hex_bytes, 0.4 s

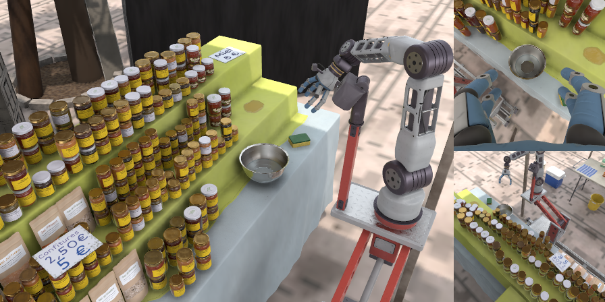R 300 923 1559, -62 78 -3, -8 -2 100, 104, tips 18 -60 147, 18 60 147, -18 60 147, -18 -60 147. Base. Camera 1313, -2 60 80, 100 3 0

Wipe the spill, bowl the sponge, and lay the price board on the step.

4F7B679247EC8138C62AC800800800800800800800800800800800800800800800
